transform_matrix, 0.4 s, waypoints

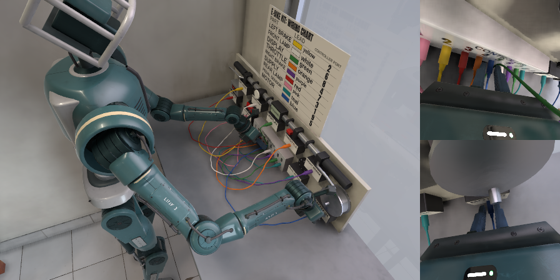R 613 -397 61, 56 0 -83, 0 -100 0, 20. L 612 -29 39, 57 -33 -75, 0 -92 39, 20. Base. Camera 90 -741 908, 26 67 -70, 93 -36 0
right matrix: 0.826 -0.002 0.563 0.613 -0.001 -1.000 -0.002 -0.397 0.563 0.001 -0.826 0.061; gripper: 0.020
left matrix: 0.822 -0.002 0.570 0.612 0.223 -0.919 -0.326 -0.029 0.524 0.395 -0.755 0.039; gripper: 0.020
base: 0.000 0.000 0.000

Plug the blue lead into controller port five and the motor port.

right matrix: 0.827 -0.001 0.562 0.600 0.000 -1.000 -0.001 -0.397 0.562 0.001 -0.827 0.077
left matrix: 0.820 0.005 0.572 0.588 0.216 -0.929 -0.300 -0.021 0.530 0.370 -0.763 0.060
